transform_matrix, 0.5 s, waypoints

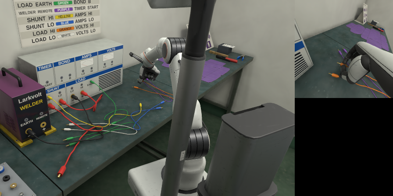R 827 -199 38, 26 18 -95, 59 -81 1, 0, tips 24 53 154, 26 77 156, 9 64 89, -14 60 80, -31 60 72. Base. Camera -440 486 717, 75 -44 -49, -47 -88 8
matrix: 0.767 0.586 0.261 0.827 0.557 -0.810 0.182 -0.199 0.318 0.006 -0.948 0.038; gripper: 0.000; thumb: 0.024 0.053 0.154; index: 0.026 0.077 0.156; middle: 0.009 0.064 0.089; ring: -0.014 0.060 0.080; little: -0.031 0.060 0.072
base: 0.000 0.000 0.000

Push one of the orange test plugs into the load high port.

matrix: 0.819 0.518 0.247 0.782 0.500 -0.855 0.139 -0.104 0.283 0.010 -0.959 0.125; thumb: 0.028 0.078 0.140; index: 0.032 0.053 0.141; ring: -0.014 0.062 0.079; little: -0.030 0.059 0.072
